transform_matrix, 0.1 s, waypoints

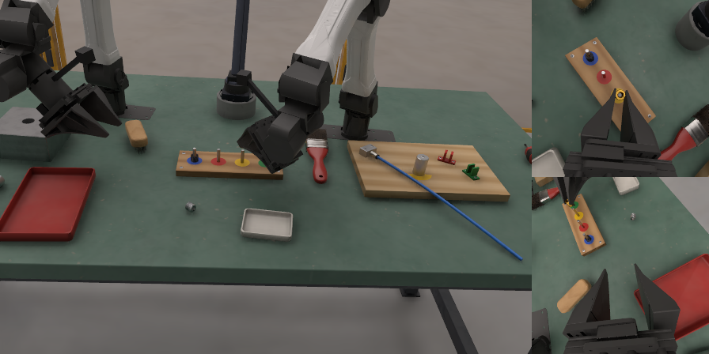R 344 -200 116, 13 69 -71, 98 -18 0, 45. L 269 48 72, -40 -50 -77, -77 63 -1, 15. Camera 1151 122 576, -83 -2 -56, -7 99 7
right matrix: 0.133 0.983 0.127 0.344 0.699 -0.184 0.691 -0.200 0.703 -0.003 -0.711 0.116; gripper: 0.045
left matrix: -0.494 -0.774 -0.396 0.269 -0.593 0.633 -0.497 0.048 0.636 -0.011 -0.772 0.072; gripper: 0.015

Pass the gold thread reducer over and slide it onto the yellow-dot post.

right matrix: 0.132 0.983 0.127 0.344 0.696 -0.183 0.694 -0.200 0.706 -0.003 -0.709 0.116
left matrix: -0.489 -0.774 -0.403 0.268 -0.596 0.634 -0.493 0.048 0.637 -0.001 -0.771 0.068; gripper: 0.005
